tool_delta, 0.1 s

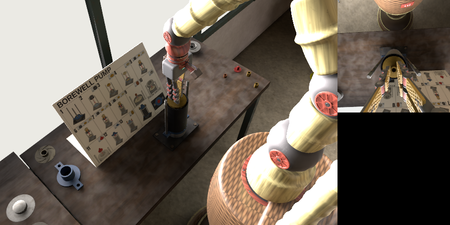R 24 825 681, 1 100 0, -68 0 -74, 18. Base. Camera 1060, 0 81 59, 100 1 0

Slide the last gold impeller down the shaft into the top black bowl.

R500501516500500500482 B500500500
